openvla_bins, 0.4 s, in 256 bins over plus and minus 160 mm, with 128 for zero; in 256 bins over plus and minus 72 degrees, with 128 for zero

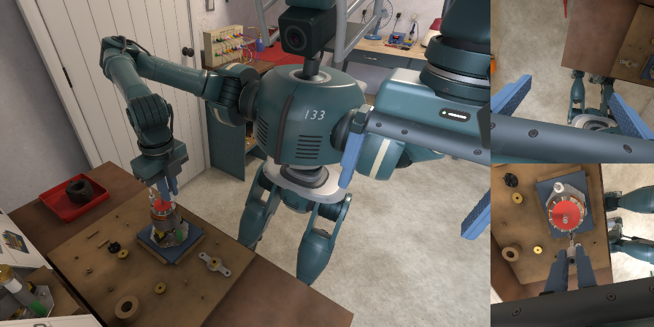R -178 69 602, 0 78 63, 59 -51 63, 13. L 167 36 271, -1 79 61, -82 -36 45, 110. Base. Camera 640, 1 -79 -61

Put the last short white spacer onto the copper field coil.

127 143 138 129 129 127 0 128 128 128 128 128 128 255 128 128 128
